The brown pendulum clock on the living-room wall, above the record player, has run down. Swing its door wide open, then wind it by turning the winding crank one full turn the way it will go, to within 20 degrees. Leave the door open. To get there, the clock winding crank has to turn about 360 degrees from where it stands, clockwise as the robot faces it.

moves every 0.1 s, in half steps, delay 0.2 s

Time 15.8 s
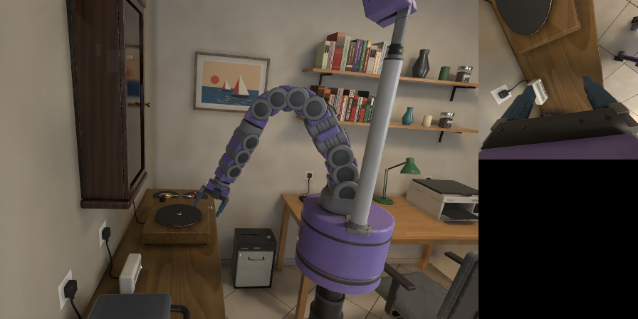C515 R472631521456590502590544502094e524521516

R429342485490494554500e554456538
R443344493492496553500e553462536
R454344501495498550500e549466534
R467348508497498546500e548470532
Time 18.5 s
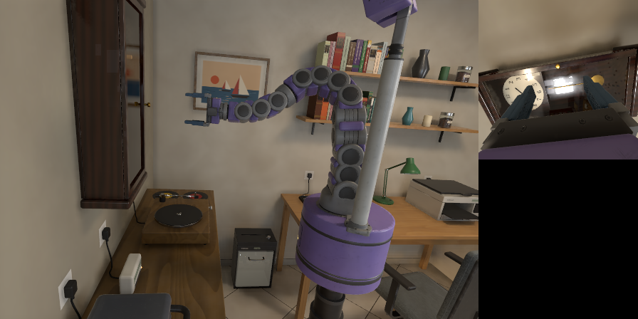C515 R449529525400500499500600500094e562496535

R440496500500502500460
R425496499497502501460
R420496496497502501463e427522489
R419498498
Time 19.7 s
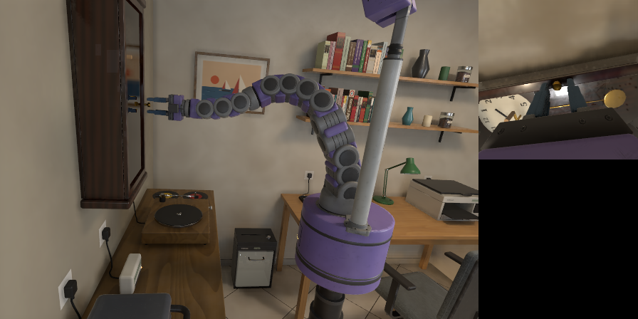C515 R412529524400501500501600500036e531504528

R504498501500500500478
hold
hold
hold
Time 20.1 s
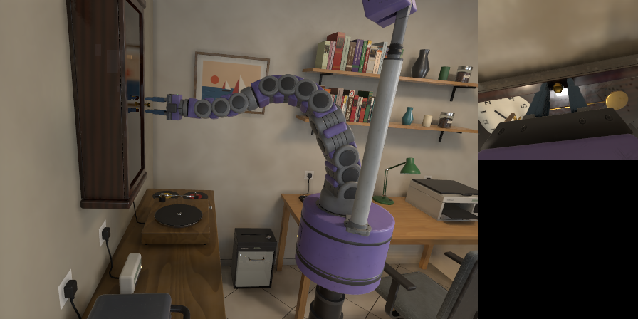C515 R411529524400500500500600500032e530505528

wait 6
R503496503
hold
hold
R516496504500502500500
R531496504500504500500
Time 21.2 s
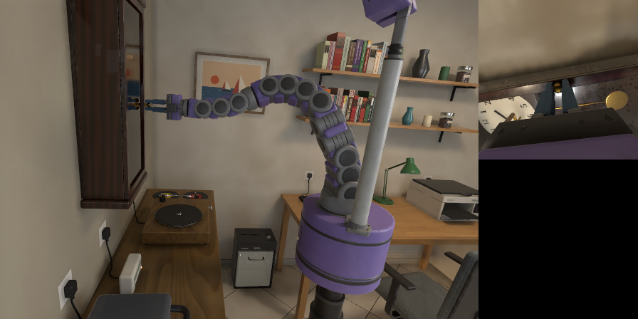C515 R411529524400500500500600500018e530505528

R546496503500508500500
R556496500500510500500e536480486
R570496497500510500500e548476482
R581496491501510498500e554470467
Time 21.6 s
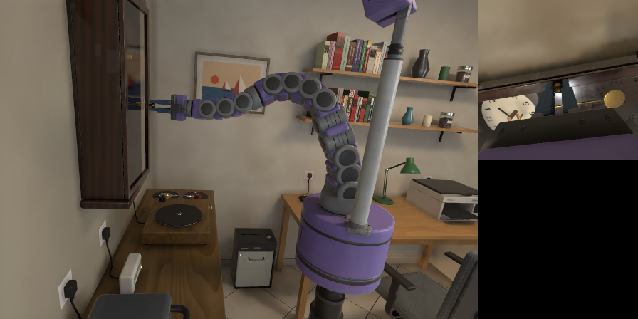C515 R417529524400500504500600500018e534502526

R588496483501512498500e560468457
R591496476498512499500e562472451
R590496467498510499500e564474448
R586498461501508498500e561478444
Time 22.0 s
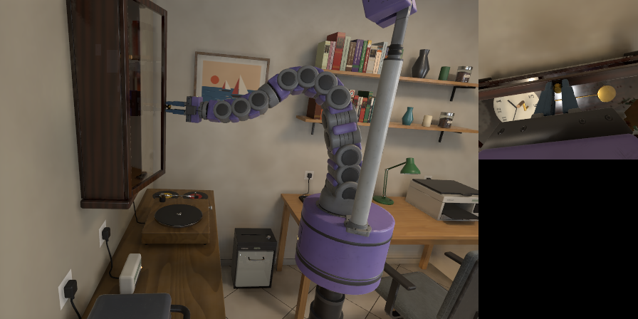C515 R434529522401499514499600500018e547496519

R583498453501508498500e562482441
R579498447498506499500
R573498440498504499500
R568498436500504500500e552492443
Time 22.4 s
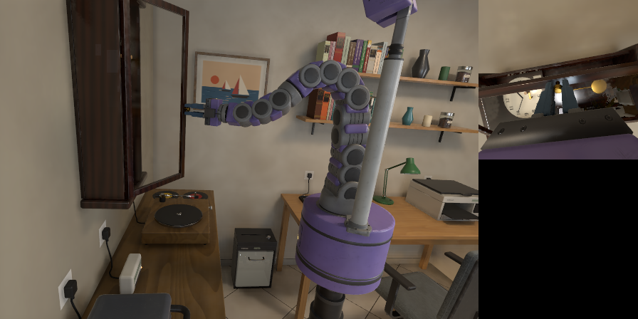C515 R454529514403500522500600500018e561490506

R565496427500502500500e548494450
R558496424498502499500e540496453
R549496420e533496455
R543496414e524498456
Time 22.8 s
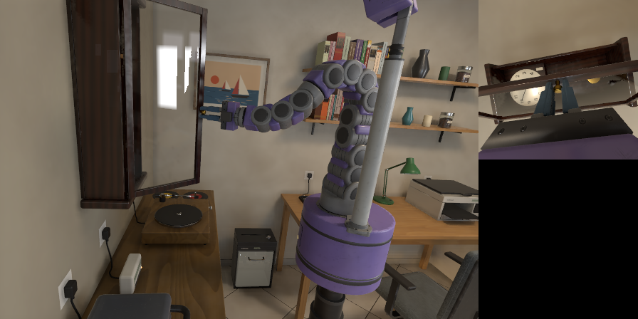C515 R470529499404499527499600500018e574489492

R536496409500498500500e513500456
R528496406
R518496404
R512496404498496499500
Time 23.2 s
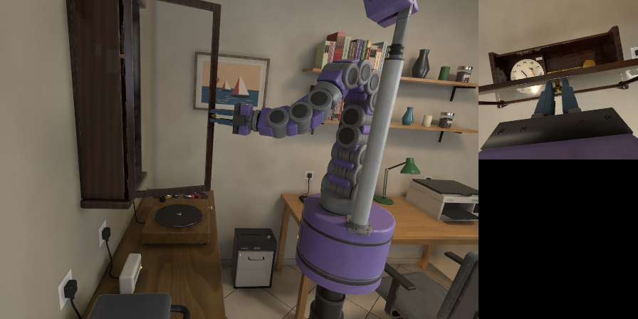C515 R480529481404500529500600500018e580488482

R503496411500494500500
R497496419500494500500
R492494432500494500500
R491494447
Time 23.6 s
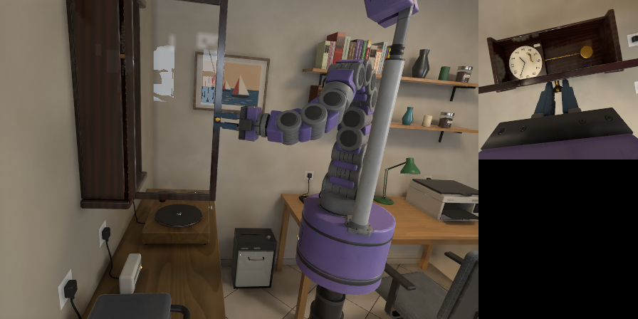C515 R484529461404500528500600500018e580489470

R490494464499496502500
R492494477
R492494493
hold
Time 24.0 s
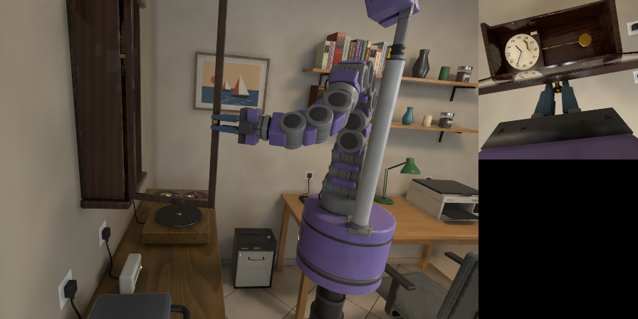C515 R484529447403501525501600500018e579491462

hold
R499498504500500500500
R499498504
hold
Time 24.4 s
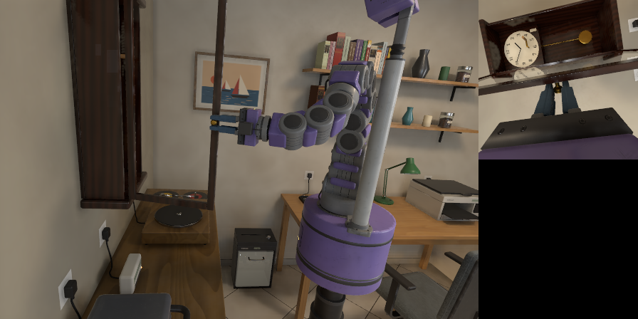C515 R483529446403500525500600500018e579491461

hold
R501498503
hold
hold
hold
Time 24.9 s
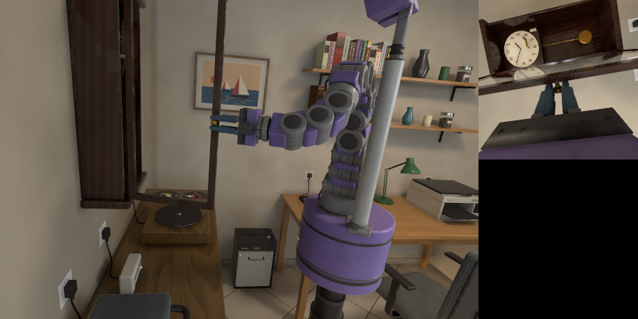C515 R483529445403500525500600500018e579491461

R500498504500500500518
hold
hold
hold
hold
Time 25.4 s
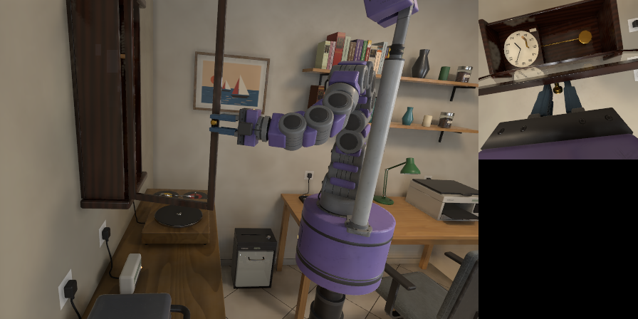C515 R483529445403501525501600500029e579491461

R513494501
R526492495
R545482500499496502500
R562472511499492502500
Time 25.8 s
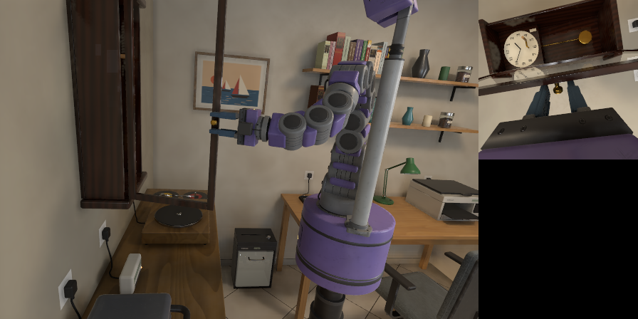C515 R484529445403501525501600500036e579491461

R563460536500490500500
R549446562500488500500
R525442579500486500500
R506442584498486499500
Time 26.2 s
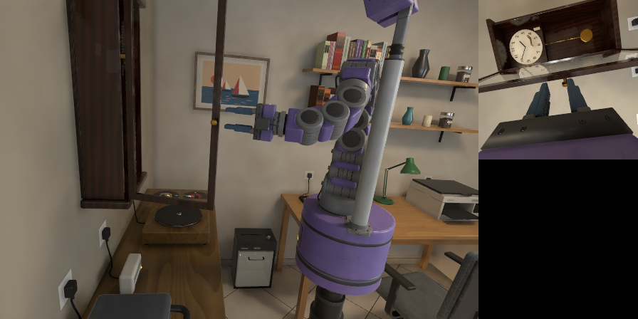C515 R495524448402500519500600500036e590487470

R489444584498486499500
R475446580500488500500e527486573
R467452573501488498500e508486568
R460456568500488500500e497488561
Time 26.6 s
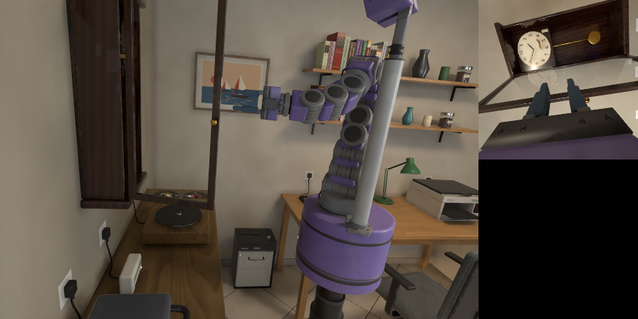C515 R497512465400500508500600499036e601481491

R454460563500488500500e484490558
R445460562500490500500e468492565
R437460563500490500500e454496572
R427462560500490500500e444500572
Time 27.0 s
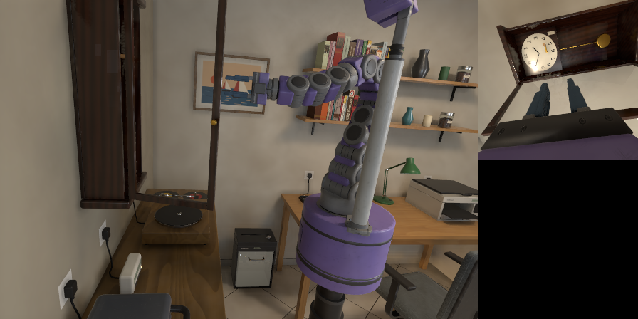C515 R487502480400500500500600500036e600479505

R420462557500490500500e432504568
R416468551499492502500e427508560
R414472544499494502500e422510547
R410474538499494502500
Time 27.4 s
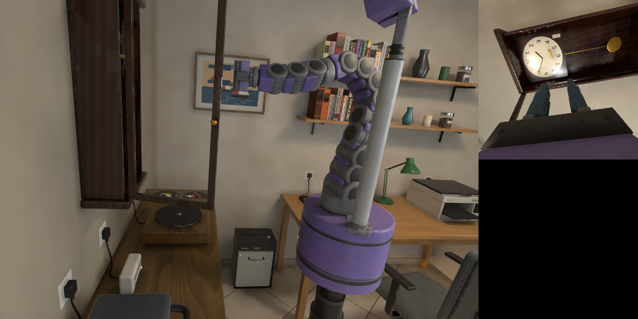C515 R471494493400501493501600500036e588478519

R407480528499494502500
R403482522499496502500
R407486513
R414488505
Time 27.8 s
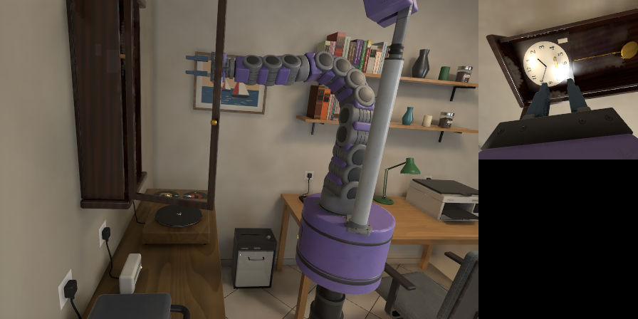C515 R450490501401501488501600500036e570480526

R425490500
R439496497499498502500
R452494496
R466496499
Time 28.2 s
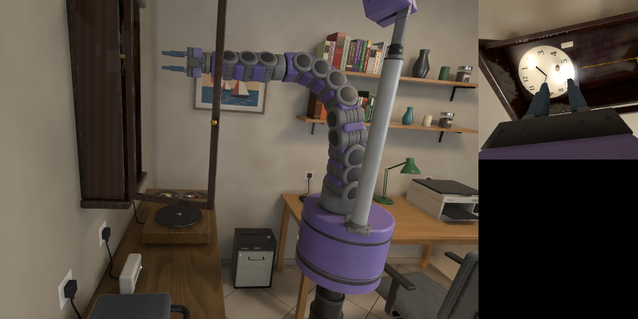C515 R430488503401501487501600500036e552483522

R479496498
hold
R502496501
hold
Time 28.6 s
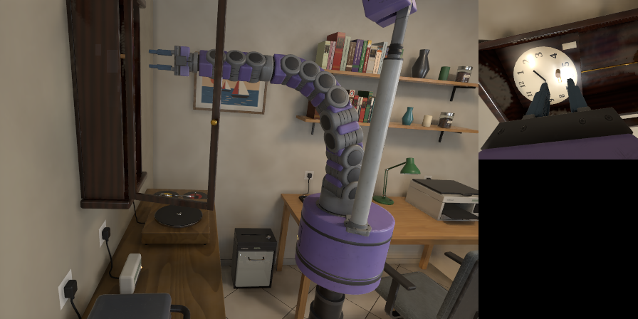C515 R421488502401501486501600500036e544486520

hold
hold
hold
R502496505
hold
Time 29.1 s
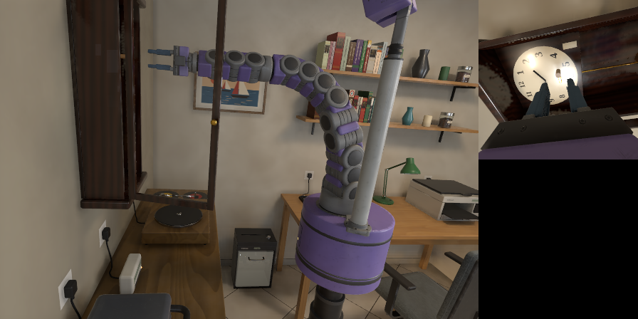C515 R421488502401500486500600500036e544486520

hold
R506496502
hold
hold
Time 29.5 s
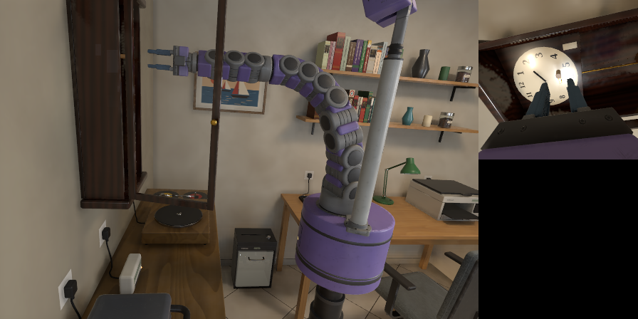C515 R420488502401500486500600500036e543486520

R493498502
R479498498
R465500497
R455500495
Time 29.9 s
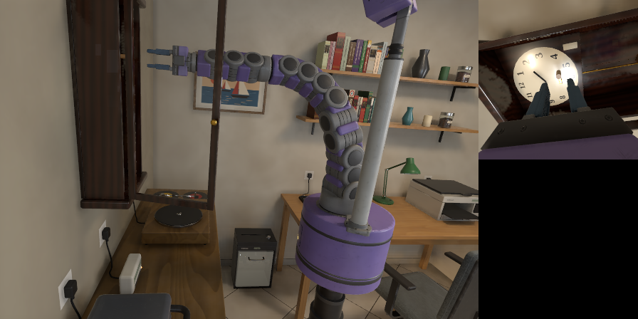C515 R419487502401500486500600500036e543486520

R454494497
R458498497
R467492498
R474496496
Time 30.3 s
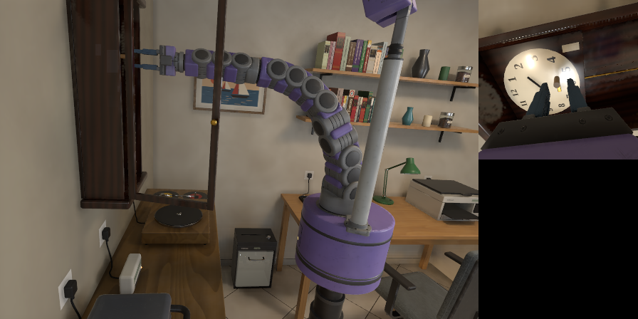C515 R408488501401501486501600500036e533490515

R484492498
R489496500
R495496502
hold
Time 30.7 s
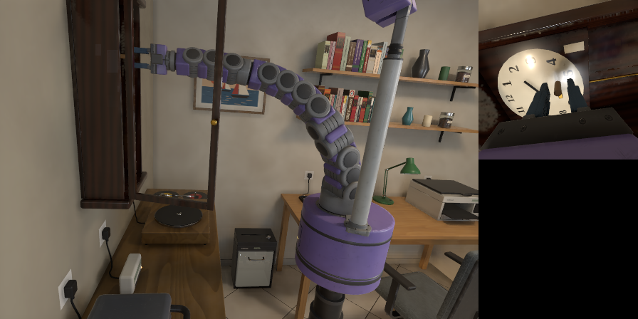C515 R402488500401501486501600500036e526494511

hold
R507494503499500502475
R505496504
hold
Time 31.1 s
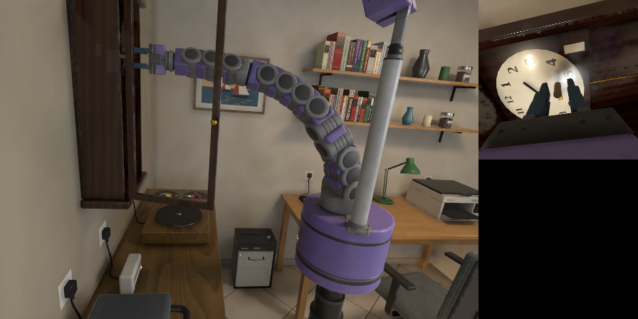C515 R401488500401500486500600500036e524495510

hold
hold
hold
hold
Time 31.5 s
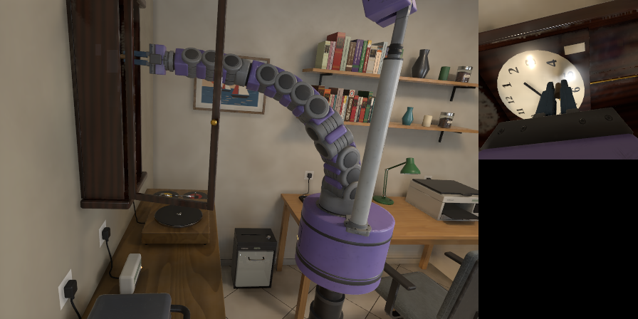C515 R401488500401500486500600499014e524495511

R504496500500500500496
hold
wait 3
R504504500
R505510498
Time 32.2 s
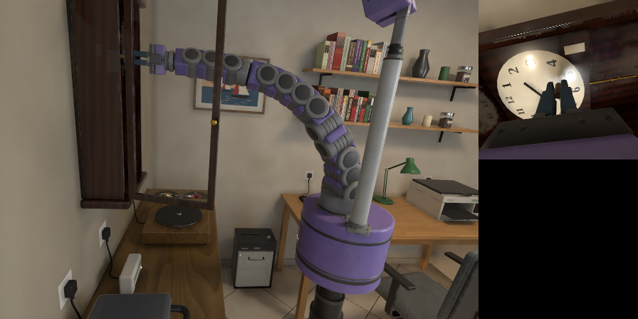C515 R401488500401500486500600499014e524495510

R505520493
R504526489
R505528481
R507526472
